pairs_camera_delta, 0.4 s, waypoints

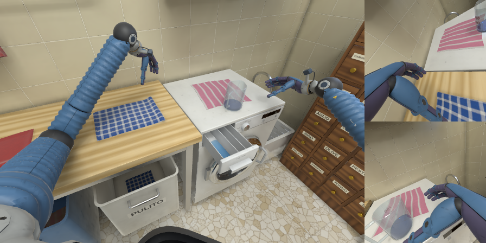R 442 -166 849, -81 20 55, 33 -62 71, 116, tips 15 -27 139, 23 111 142, 5 111 143, -11 112 138. L -165 -225 833, 1 76 65, -34 62 -71, 116, tips 15 27 139, 23 -111 142, 6 -111 142, -11 -111 137. Camera 581, -1 -76 -66

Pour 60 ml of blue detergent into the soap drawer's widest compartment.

R: position x=-54 y=+16 z=+38 rotation rx=+0.0 ry=+0.1 rz=+0.0 thumb thumb_x=+0 thumb_y=+0 thumb_z=+0 index index_x=+0 index_y=+0 index_z=+0 middle middle_x=+0 middle_y=+0 middle_z=+0 ring ring_x=+0 ring_y=+0 ring_z=+0 | L: position x=+0 y=+0 z=+1
